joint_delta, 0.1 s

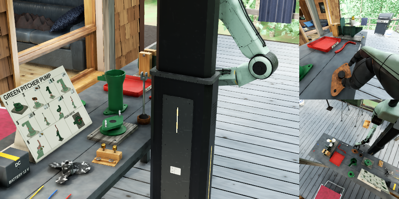R joints -87 -45 121 -47 -47 120, 196 210 848, -4 57 -82, 100 6 0, 33, tips 19 20 149, 20 92 150, 8 53 90, -13 49 80. Torso joints 746. Base. Camera -1800 -665 1761, 83 40 -38, 44 -90 1

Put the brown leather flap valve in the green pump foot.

R494538447488504520501t499501501i500500500m500500500r500500500 B500500500
